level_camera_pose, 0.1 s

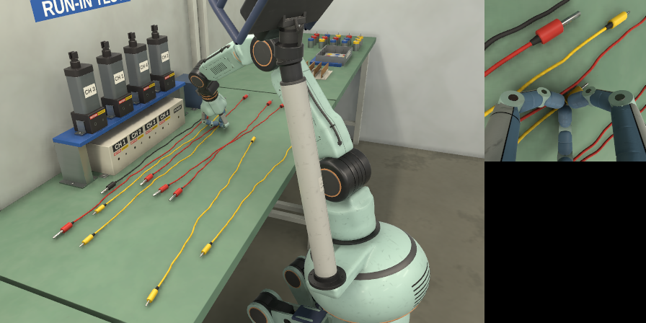R -100 625 1447, 16 90 40, 98 -21 6, 7, tips 0 -10 132, 10 6 131, -11 6 133. Base. Camera 631, -1 48 88, 100 3 0
R475656612516590540598479506007t500500500i500500500m500500500 B500500500

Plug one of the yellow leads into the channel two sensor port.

R475658612517590540598479506006t500499500i500499501m503499499
